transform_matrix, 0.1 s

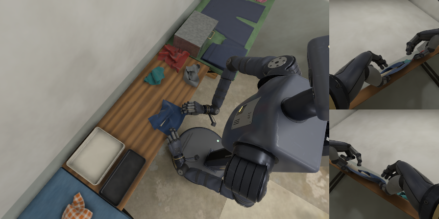R 333 -27 16, 74 58 -34, 27 21 94, 18, tips 16 35 123, 21 67 125, 4 67 125, -12 67 122, -28 69 109. L 335 116 13, 74 -58 -35, -27 22 -94, 28, tips 15 -25 124, 24 -67 125, 6 -67 125, -10 -40 65, -22 -39 59. Base. Camera 311 347 876, 14 -35 -92, -85 -52 7
right matrix: -0.614 0.265 0.744 0.333 0.790 0.206 0.578 -0.027 0.000 0.942 -0.336 0.016; gripper: 0.018; thumb: 0.016 0.035 0.123; index: 0.021 0.067 0.125; middle: 0.004 0.067 0.125; ring: -0.012 0.067 0.122; little: -0.028 0.069 0.109
left matrix: -0.620 -0.269 0.737 0.335 -0.784 0.217 -0.581 0.116 -0.003 -0.938 -0.346 0.013; gripper: 0.028; thumb: 0.015 -0.025 0.124; index: 0.024 -0.067 0.125; middle: 0.006 -0.067 0.125; ring: -0.010 -0.040 0.065; little: -0.022 -0.039 0.059
base: 0.000 0.000 0.000

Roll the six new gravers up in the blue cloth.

right matrix: -0.613 0.268 0.743 0.334 0.790 0.210 0.576 -0.027 -0.002 0.940 -0.340 0.014; gripper: 0.033; thumb: 0.015 0.019 0.126; index: 0.021 0.068 0.125; ring: -0.012 0.068 0.122; little: -0.028 0.070 0.109
left matrix: -0.620 -0.272 0.736 0.335 -0.784 0.217 -0.581 0.116 -0.001 -0.937 -0.348 0.013; gripper: 0.027; thumb: 0.015 -0.026 0.124; middle: 0.006 -0.068 0.125; little: -0.021 -0.039 0.059
